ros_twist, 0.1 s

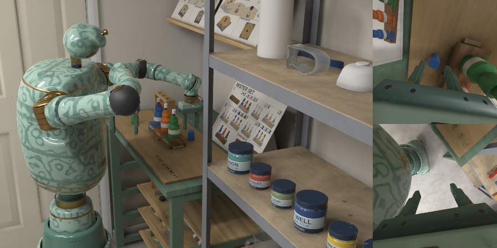R 267 -70 234, 1 -2 -100, 100 2 1, 74. L 443 412 82, -1 -1 -100, -84 -54 1, 48. Base. Camera 742 -1673 873, -14 93 -35, 99 15 0

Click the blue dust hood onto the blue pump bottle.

right_twist: {linear: {x: 0.000, y: 0.000, z: 0.000}, angular: {x: 0.00, y: 0.00, z: 0.00}}
right_gripper: {position: 0.074}
left_twist: {linear: {x: 0.000, y: 0.000, z: 0.000}, angular: {x: 0.00, y: 0.00, z: 0.00}}
left_gripper: {position: 0.048}
cmd_vel: {linear: {x: 0.000, y: 0.000}, angular: {z: 0.00}}
